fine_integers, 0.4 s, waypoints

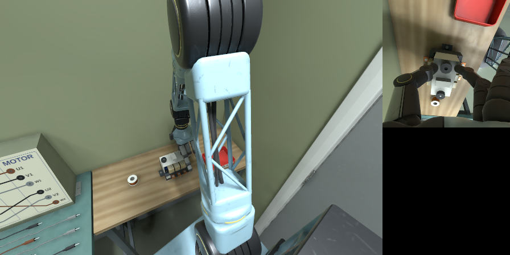R 499 -152 972, -1 0 -100, -100 8 1, 38, tips 0 -32 176, 30 123 159, 0 30 178, -30 123 159. Camera 8 154 1648, 61 -44 -66, -59 -81 0
49887,-15164,97238,21322,-23004,-160,3809,0,-3163,17567,3034,12287,15869,0,2976,17815,-3034,12275,15880

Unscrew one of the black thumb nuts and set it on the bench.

49898,-15156,97249,21353,-22972,-158,2766,0,-2663,17567,3034,12566,15605,0,2476,17815,-3034,12549,15614
